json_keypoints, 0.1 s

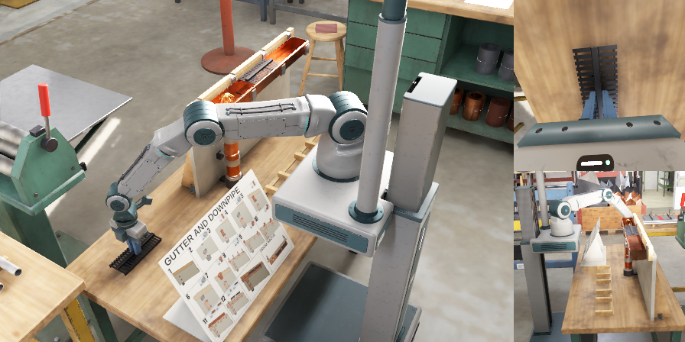R 567 394 35, 0 0 -100, -100 2 0, 11. Base. Camera -349 1075 1211, 42 -65 -64, -85 -52 -4
{"arm": {"points": [567.2, 394.0, 154.9, 582.6, 393.5, 34.9, 551.9, 394.0, 34.9]}, "base": [0.0, 0.0, 0.000]}

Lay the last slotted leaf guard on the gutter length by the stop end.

{"arm": {"points": [567.5, 393.8, 174.6, 577.5, 393.4, 54.6, 557.5, 393.7, 54.6]}}
